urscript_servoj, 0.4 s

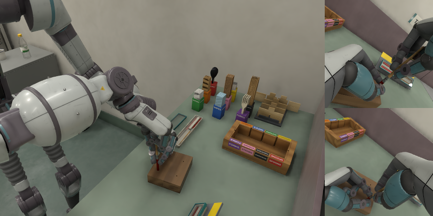R joints 89 11 -96 105 37 -77 82, 582 235 150, -1 2 -100, 94 33 0, 0, tips 21 46 153, 25 68 155, 9 56 78. L joints -4 23 5 116 57 -28 43, 578 244 84, 47 -81 -35, -87 -50 -1, 0, tips 22 -45 153, 24 -69 155, 9 -56 78. Torso joints 533. Camera 976 -158 706, -56 59 -58, 73 68 0
servoj([1.5617, 0.1931, -1.6732, 1.8380, 0.6418, -1.3520, 1.4335]) # right
rq_move(255) # right
set_thumb([0.021, 0.046, 0.153]) # right
set_index([0.025, 0.068, 0.155]) # right
set_middle([0.009, 0.056, 0.078]) # right
servoj([-0.0625, 0.4069, 0.0840, 2.0204, 0.9924, -0.4805, 0.7501]) # left
rq_move(255) # left
set_thumb([0.022, -0.045, 0.153]) # left
set_index([0.024, -0.069, 0.155]) # left
set_middle([0.009, -0.056, 0.078]) # left
set_torso([0.533])

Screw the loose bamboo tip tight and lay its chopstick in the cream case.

servoj([1.4845, 0.0533, -1.6065, 1.7406, 0.6122, -1.7987, 1.8852]) # right
set_thumb([0.021, 0.047, 0.152]) # right
set_index([0.025, 0.066, 0.154]) # right
set_middle([0.009, 0.055, 0.079]) # right
servoj([-0.0619, 0.4043, 0.0839, 2.0219, 0.9879, -0.4822, 0.7512]) # left
set_thumb([0.024, -0.057, 0.149]) # left
set_index([0.027, -0.056, 0.150]) # left
